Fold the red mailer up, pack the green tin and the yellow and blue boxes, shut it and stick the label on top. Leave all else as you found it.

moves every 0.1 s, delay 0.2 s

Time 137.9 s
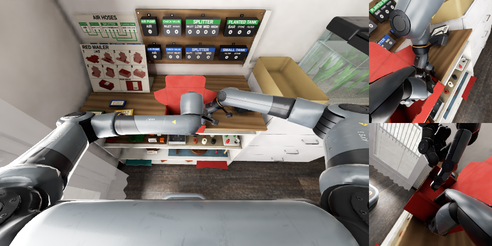C554 R527646363500600500401500511005t516537622i525558624m506559623r486562620e600562298 L515624339493599486457484411000t536423594i529390621m506460565r487462559e418579307 E500555

R501503499 L499510498
L498510497
L497513497
L497515497e499501499
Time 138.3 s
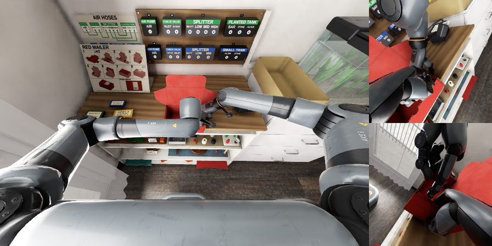C554 R527646363500600500401500511005t516537622i525558624m506559623r486562620e600562298 L515628340494599487458486410000t536423594i530389620m506460565r487462559e417581306 E500555

L497517497
L497519498
Li499506502
L496516500
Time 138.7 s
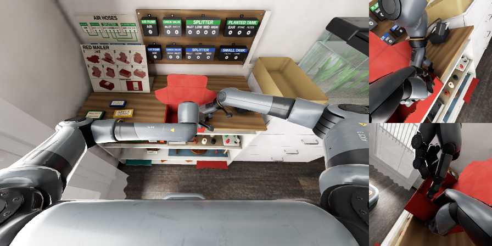C554 R527647363500600501401500511005t515537622i525558624m506559623r486562620e600563299 L515630339497600491457490410000t536423594i530384618m506460565r487462559e416582305 E500555

Li499508503
Rt503508498i500497499 Li499509504
Li499510504
Li499511505
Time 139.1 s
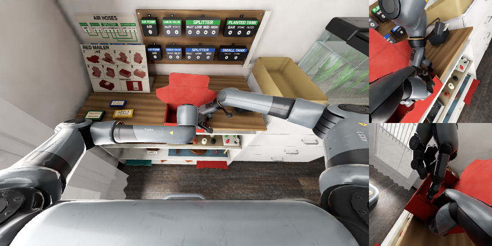C554 R527647363500600501401500511006t515536623i524558624m506559623r486562620e600563299 L515631339498600492456492410000t536423594i530382617m506460565r487462559e415582305 E500555

Rt504512496i500495498m500495498r500499500 L496511501i499513505
Rt505523491i499488496m500492497r500497499 L494492499i499514505
R500503501t506530486i499484493m500490495r500496499 L491474500493501505500i498514505
R501502503i499484493m500489495 L485474510496509504500
R501502506500499500500i499483493 L477487521498516503500i500497500
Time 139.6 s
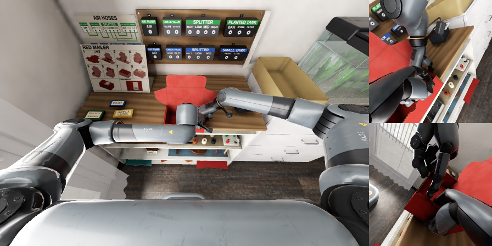C554 R527647363500600500401500510004t516538622i524558624m506559623r486561620e600562298 L513628338496599488457488410000t536423594i529393621m506460565r487462559e414579305 E500555

R500502511 L472495528498518501500i501494499
R500502516500499500500r500497499 L472498530499518500500
R501502520500499500500m500489495 L473499530500519500500
R501502520500499500500 L474498530500519500500i500499499
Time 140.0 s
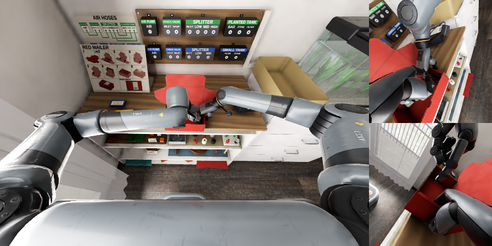C554 R527647366500600500400500509003t516538622i524558624m506559623r486561620e597564300 L502622347490599488438484423000t536423594i529392622m506460565r487462559e405571304 E500555

R501502519500499500500 L475500529500518500500
R501502517500499499500 L476504529499518500500
R501502513500499499500 L479509529500519500500e502490505
R501502509 L481514528500518500500
